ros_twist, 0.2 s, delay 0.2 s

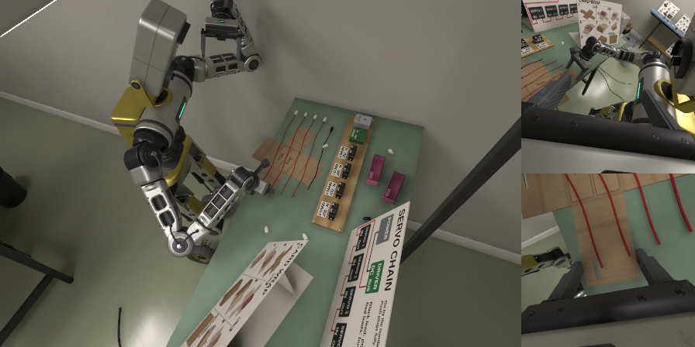R 403 -123 15, 20 42 -88, 90 -44 0, 83. L 245 158 407, 9 -89 -44, -96 -21 21, 110. Base. Camera 557 -727 1015, -14 55 -83, 99 14 -7

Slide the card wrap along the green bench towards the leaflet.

right_twist: {linear: {x: -0.027, y: -0.088, z: 0.002}, angular: {x: -0.02, y: -0.02, z: 0.06}}
right_gripper: {position: 0.080}
left_twist: {linear: {x: 0.000, y: 0.000, z: 0.000}, angular: {x: 0.00, y: 0.00, z: 0.00}}
left_gripper: {position: 0.110}
cmd_vel: {linear: {x: 0.000, y: 0.000}, angular: {z: 0.00}}
